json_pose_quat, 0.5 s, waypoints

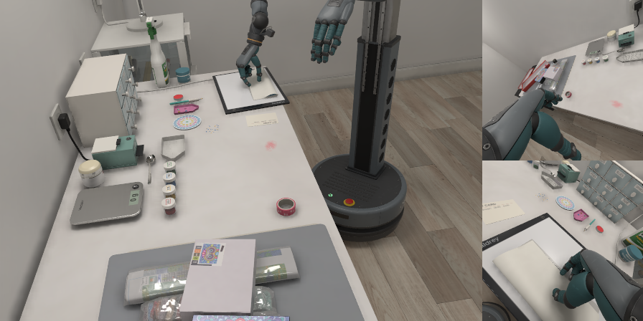R 293 -328 766, -9 22 -97, 89 -42 -18, 17, tips 15 25 125, 15 69 125, 6 43 75, -10 40 66, -21 39 60. L 528 109 1049, 0 0 -100, -100 0 0, 96, tips 15 12 123, 21 -106 124, 4 -106 125, -13 -107 122, -28 -104 102. Camera 1471 609 1459, -61 -54 -58, -61 78 -9
{"right": {"position": [0.293, -0.328, 0.766], "rotation": [0.120, -0.843, -0.525, -0.019], "gripper": 0.017, "thumb": [0.015, 0.025, 0.125], "index": [0.015, 0.069, 0.125], "middle": [0.006, 0.043, 0.075], "ring": [-0.010, 0.040, 0.066], "little": [-0.021, 0.039, 0.060]}, "left": {"position": [0.528, 0.109, 1.049], "rotation": [0.000, 0.708, -0.707, -0.001], "gripper": 0.096, "thumb": [0.015, 0.012, 0.123], "index": [0.021, -0.106, 0.124], "middle": [0.004, -0.106, 0.125], "ring": [-0.013, -0.107, 0.122], "little": [-0.028, -0.104, 0.102]}}

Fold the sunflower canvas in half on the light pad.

{"right": {"position": [0.248, -0.290, 0.764], "rotation": [0.125, -0.843, -0.522, -0.017], "ring": [-0.010, 0.040, 0.065], "little": [-0.022, 0.039, 0.059]}}
